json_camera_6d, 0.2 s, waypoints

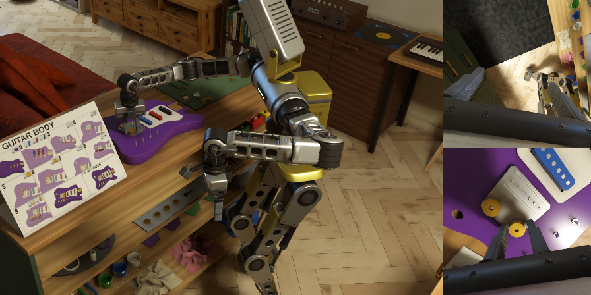R -356 -71 1979, -4 81 59, 96 -13 25, 35. L -25 154 1407, -4 81 59, -23 -58 78, 110. Base. Camera 1189, 4 -81 -59
{"right": {"position": [-0.356, -0.071, 1.979], "rotation": [-0.279, -0.578, 0.767, 0.959, -0.135, 0.247], "gripper": 0.035}, "left": {"position": [-0.025, 0.154, 1.407], "rotation": [-0.972, 0.101, -0.210, -0.229, -0.581, 0.781], "gripper": 0.110}, "base": [0.000, 0.000, 0.000]}

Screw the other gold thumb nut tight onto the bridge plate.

{"right": {"position": [-0.356, -0.071, 1.979], "rotation": [-0.690, -0.452, 0.565, 0.722, -0.386, 0.574], "gripper": 0.035}, "left": {"position": [-0.025, 0.153, 1.407], "rotation": [-0.972, 0.101, -0.210, -0.229, -0.581, 0.781], "gripper": 0.110}, "base": [0.000, 0.000, 0.000]}
